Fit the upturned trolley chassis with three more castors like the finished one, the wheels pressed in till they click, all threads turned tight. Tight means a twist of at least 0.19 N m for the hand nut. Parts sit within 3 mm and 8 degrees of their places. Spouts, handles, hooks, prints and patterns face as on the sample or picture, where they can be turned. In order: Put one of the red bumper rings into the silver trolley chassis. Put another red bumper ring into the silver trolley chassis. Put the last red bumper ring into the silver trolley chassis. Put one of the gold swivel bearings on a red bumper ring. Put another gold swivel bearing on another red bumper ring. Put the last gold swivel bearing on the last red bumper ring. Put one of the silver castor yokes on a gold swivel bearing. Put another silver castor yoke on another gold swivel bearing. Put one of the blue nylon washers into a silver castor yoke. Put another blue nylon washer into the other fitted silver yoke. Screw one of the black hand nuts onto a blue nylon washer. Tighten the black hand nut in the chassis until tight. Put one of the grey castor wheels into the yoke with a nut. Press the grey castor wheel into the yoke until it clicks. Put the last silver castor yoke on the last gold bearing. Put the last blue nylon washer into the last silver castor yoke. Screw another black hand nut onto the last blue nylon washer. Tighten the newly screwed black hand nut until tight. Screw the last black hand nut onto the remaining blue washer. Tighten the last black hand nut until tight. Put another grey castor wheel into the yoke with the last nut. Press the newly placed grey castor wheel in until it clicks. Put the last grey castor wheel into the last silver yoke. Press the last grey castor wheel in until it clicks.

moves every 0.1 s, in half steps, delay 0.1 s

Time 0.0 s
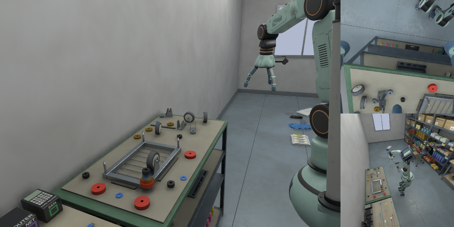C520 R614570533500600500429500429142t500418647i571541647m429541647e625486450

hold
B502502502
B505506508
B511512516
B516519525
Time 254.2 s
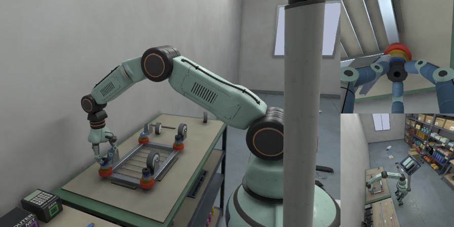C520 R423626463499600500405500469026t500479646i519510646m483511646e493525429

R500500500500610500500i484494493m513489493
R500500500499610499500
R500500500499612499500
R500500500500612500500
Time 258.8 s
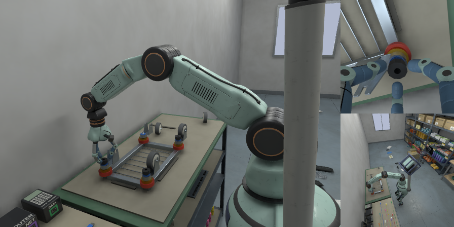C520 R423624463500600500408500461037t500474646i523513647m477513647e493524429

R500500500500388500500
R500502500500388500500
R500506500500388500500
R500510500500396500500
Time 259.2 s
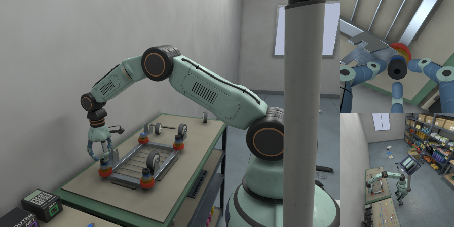C520 R423624463500600500468500405037t500474646i523513647m477513647e493524429

R500508500499436501500
R500504500500476500500
R500500500500496500500
hold
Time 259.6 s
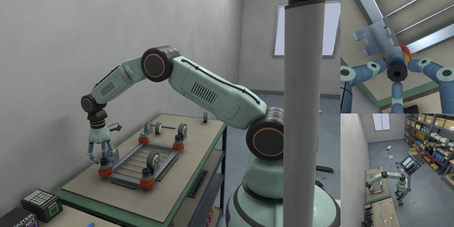C520 R423626463500600500517500402037t500474646i523513647m477513647e493525429

hold
R500500500500504500500t500505500i496497500m505497499
R500500500500506500500
R500500500500506500500i496498500m505497500
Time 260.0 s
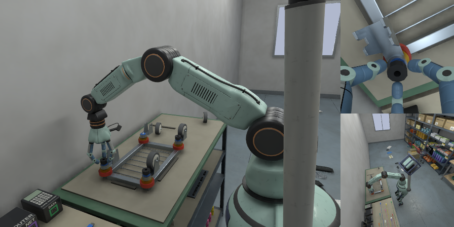C520 R423626463500600500517500401035t500475646i522513647m478513647e493525429

Rt500505500i495498500m502499500
R500500500500504500500t500503499i496498498m504498498
R500502500500512500500t500508497i489494495m510494495
R500502500500548500500t500511495i485491492m515491492
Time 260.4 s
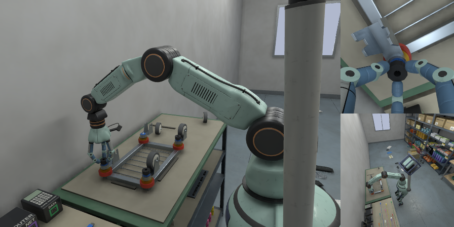C520 R423625463500600500513500401028t500478647i519511647m481511647e493525429

R500500500500588500500t500509496i488494494m511492494
R500500500500606500500
R500500500501608499500t500510496i486494494m512492494
R500500500501612499500t500511495i485493493m514491493
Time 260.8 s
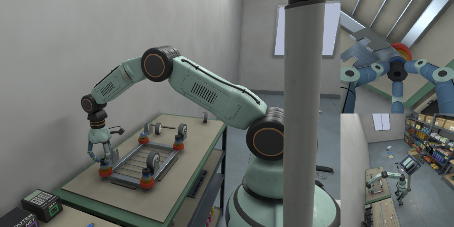C520 R423626463500600500460500408026t500479646i519510646m482511646e493525429

R500500500500610500500t500512494i483491491m515490491
R500500500500610500500
R500500500500608500500i483492491
R500500500500608500500m515490492
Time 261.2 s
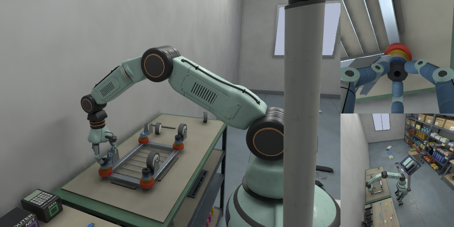C520 R423626463500600500405500468026t500479646i519510646m483511646e493525429

R500498500500610500500
R500498500500612500500
R500500500500610500500
R500500500500610500500
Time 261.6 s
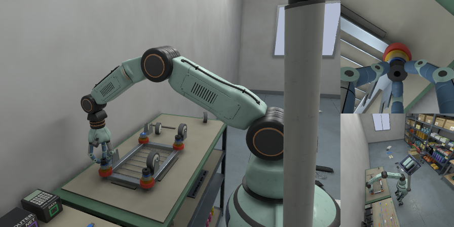C520 R423626463500600500412500547026t500479646i518510646m482511646e493525429

R500498500500610500500
R500500500500610500500
R500500500500606500500
R500498500501588499500
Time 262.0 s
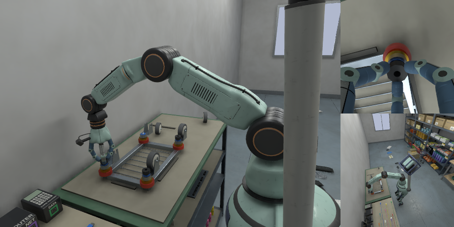C520 R423626463500600500474500596026t500479646i518510646m482511646e493525429

R500498500501566499500t500511495i485493493m513490493
R500500500500554500500t500510496i487494494m511491494
R500498500500554500500t500508497i489495495m510492495
R500498500500554500500
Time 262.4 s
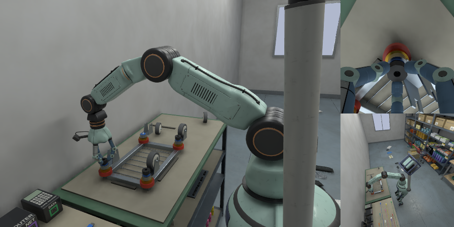C520 R423626463500600500528500596026t500479646i518510646m482510646e493525429

R500500500500552500500t500509496m510493495
R500500500500552500500t500510496i486495494m511491494
R500500500500554500500t500512495i484495493m512489493
R500500500500554500500t500513494i482495492m513486492
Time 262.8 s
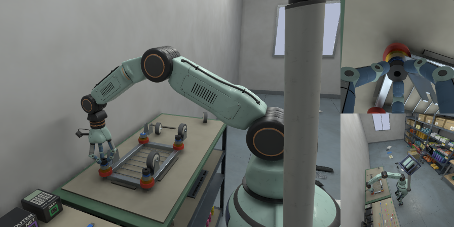C520 R423626463500600500562500578026t500479646i519508646m483512646e493525429

R500498500500552500500i481497492
R500498500500540500500i481499492m511483491
R501498499500526500500i481501492m510481491
R501498499501518499500i480502492m510479491
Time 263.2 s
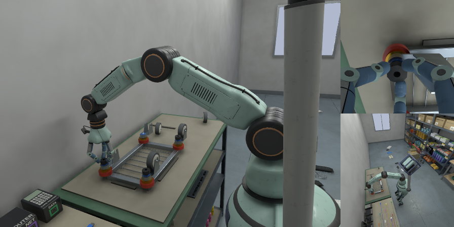C520 R423626464500600500586500551026t500479646i519505646m485515646e493525429

R501498499501518499500
R500500500500498500500i480504492m509478491
hold
Ri480505493m509477491
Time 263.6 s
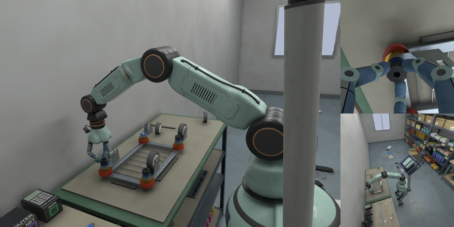C520 R423626464500600500589500545026t500479646i519505645m484515646e493525429

hold
hold
R501498499t500510496i487500495m510486493
R500496497t500504499i498495499m503495499
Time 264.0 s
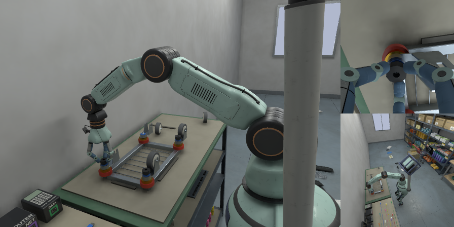C520 R423626464500600500588500547026t500479646i515512645m483513646e493525429

R500492497t500500499i503498500m499501500
R499484499t500498499i504499500m497502500
R500468500t500496500i505499500m495503500
R503454503500494500500t500493500i509502500m492503500
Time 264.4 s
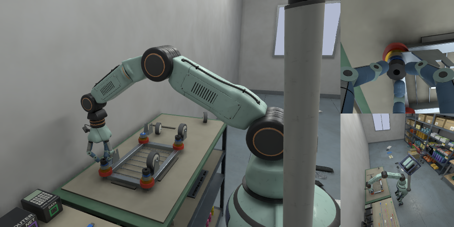C520 R423624463500600500589500546028t500477646i517511646m483514646e493524429

R518444513500472500500i508503500m493501500
R535446523500450500500t500496500i505503500m495499500
R546464529499438501500i502502501
R548484532500432500500i501502501
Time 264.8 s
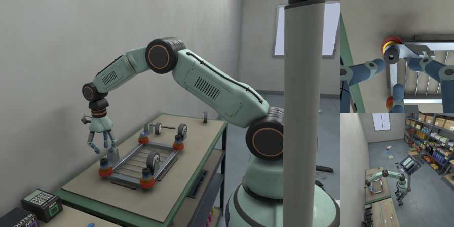C520 R427613466500600500578500563043t500471646i526513646m475516646e498518429

R547494533500428500500
R547496533500426500500
R550498533500426500500
R550496533500428500500
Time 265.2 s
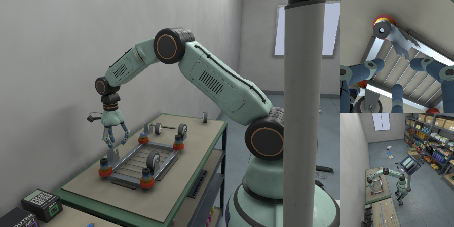C520 R437611473499600500535500594045t500470646i526515647m474515646e504512431

R548496532499428499500
R548496532500426500500
R548498532500426500500
R548496532500428500500
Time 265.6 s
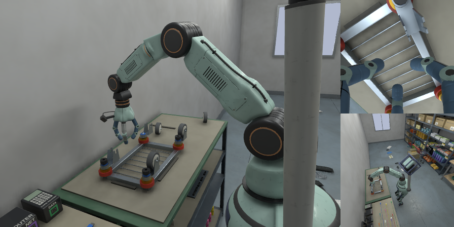C520 R448610480499600500481500598045t500470646i526515647m474515646e510508434

R550496533500428500500
R548496534501428499500
R550496533501426499500
R548496532500426500500
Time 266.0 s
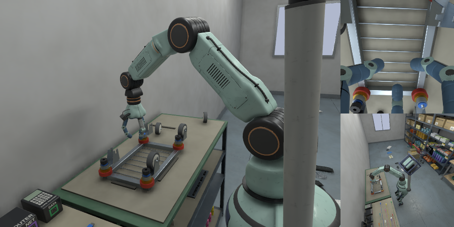C520 R459610487500600500433500575045t500470646i526515647m474515646e515505436

R548498532500428500500
R547498533500428500500
R548496532500428500500
R550496533500426500500
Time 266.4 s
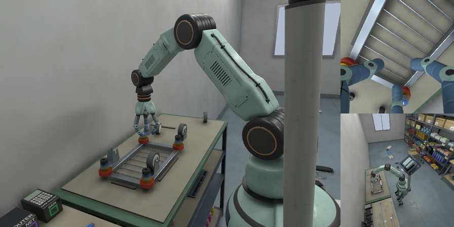C520 R470609494499600500404500529045t500470646i526515647m474515646e520503438

R550496533500428500500
R547496530500430500500
R537498525501442499500
R526498519501458499500
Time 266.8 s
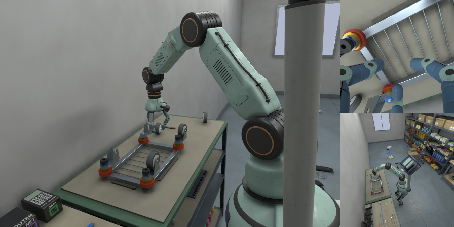C520 R480608500499600499403499476045t500470646i526515647m474515646e525501441

R514500509500478500500
R506500503500492500500
R500500500
hold
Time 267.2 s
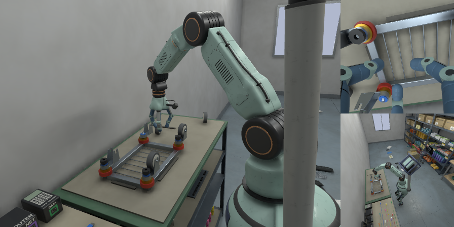C520 R484608503500600499410499457045t500470646i526515647m474515646e526501442

hold
hold
B500499500
B500495500
B500490500
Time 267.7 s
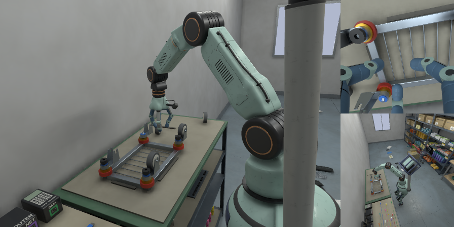C520 R484608503500600500410500457045t500470646i526515647m474515646e526501442

B499485500
B499480500
B499475500
B499471501
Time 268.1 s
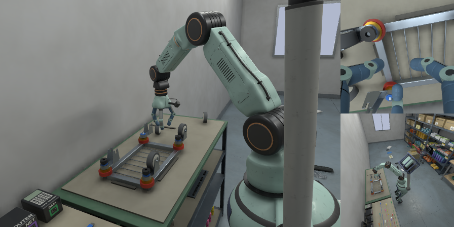C520 R487608509500600500410500457045t500470646i526515647m474515646e529501447

B499469501
B499466500
B499465500
B499464500
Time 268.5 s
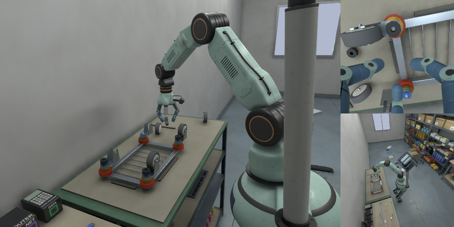C520 R493608522500600500410500457045t500470646i526515647m474515646e534501460

B498464501
B498464501
B499465500
B499467500
